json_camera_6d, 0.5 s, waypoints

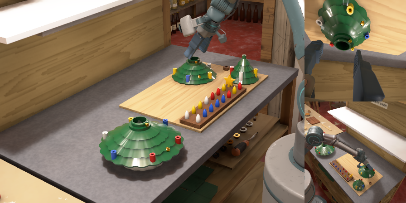R 140 -180 1628, -44 68 59, -61 25 -75, 79. Camera 690, -6 -89 -45
{"arm": {"position": [0.140, -0.180, 1.628], "rotation": [0.659, 0.690, -0.299, -0.607, 0.253, -0.754], "gripper": 0.079}}

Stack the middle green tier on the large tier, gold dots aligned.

{"arm": {"position": [0.144, -0.150, 1.648], "rotation": [0.659, 0.690, -0.299, -0.607, 0.252, -0.754], "gripper": 0.079}}
